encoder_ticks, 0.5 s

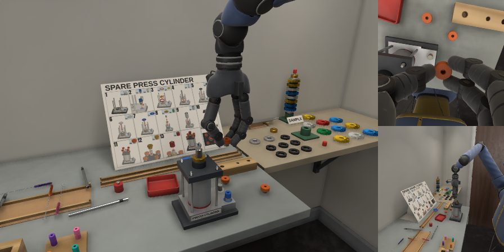R joints 150 19 -120 120 -54 45 -83, 557 -2 971, 0 0 -100, 6 -100 0, 12, tips 0 -18 176, 15 19 178, -15 14 178. Torso joints 385. Base. Camera 56 308 1234, 86 -36 -36, -39 -92 -2
3758,2270,687,3419,1430,2562,1107,12,0,-18,176,15,19,178,-15,14,178,385,0,0,2048

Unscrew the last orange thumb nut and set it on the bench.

3692,2327,631,3493,1429,2436,1077,0,0,-3,170,15,5,173,-15,3,173,385,0,0,2048
